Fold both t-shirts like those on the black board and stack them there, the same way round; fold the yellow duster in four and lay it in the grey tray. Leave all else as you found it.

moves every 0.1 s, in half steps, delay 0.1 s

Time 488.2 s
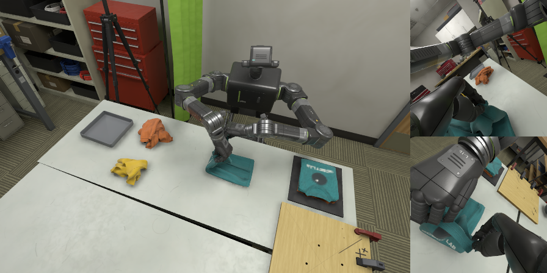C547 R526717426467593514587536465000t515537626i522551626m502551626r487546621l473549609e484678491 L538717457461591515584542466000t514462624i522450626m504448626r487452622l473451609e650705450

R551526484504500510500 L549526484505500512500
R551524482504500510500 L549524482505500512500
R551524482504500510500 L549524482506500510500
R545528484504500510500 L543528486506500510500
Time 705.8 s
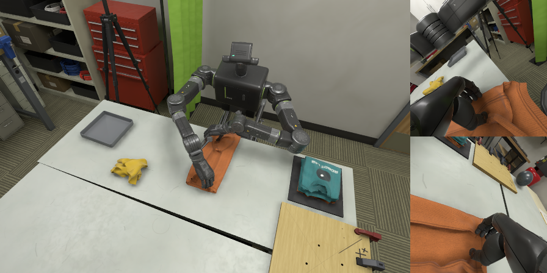C547 R510747412489599505570511429034t515522625i521571626m504572626r487572622l473573609e471700498 L521746481487599506594514469034t515478624i521429625m504429625r487428622l472426609e624713448

R484500507 L484500509
R482500507502500502500 L484498509
R484498509 L484498509
R484488507500500498500 L486488507500500498500
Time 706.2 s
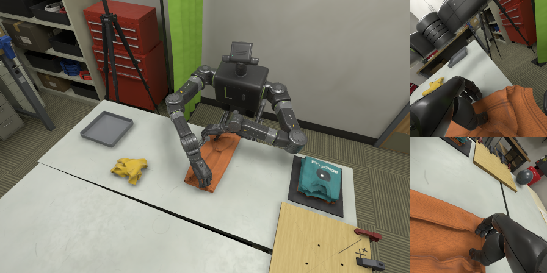C547 R506747413488599505570512430034t515522625i521571626m504572626r487572622l473573609e469700499 L518746483486599506594515470034t515478624i521429625m504429625r487428622l472426609e620713448

R484476509498500496500 L490476506498500496500
R484468509496500494500 L490466507496500494500
R488466509496500494500 L492466508496500492500
R488466507496500494500e488488507 L490466506496500492500
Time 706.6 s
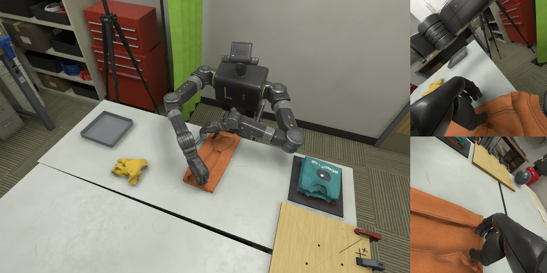C547 R503744414489599504570511429034t515522625i521571626m504572626r487572622l473573609e466699501 L515743483488599505594513470034t515478624i521429625m504429625r487428622l472426609e616710447

R486468509498500494500e488486509 L496468502496500492500
R473470517498500494500 L518468493496494494500
R461476526 L545470484498486494500
R454476532498500496500 L561470477500480496500
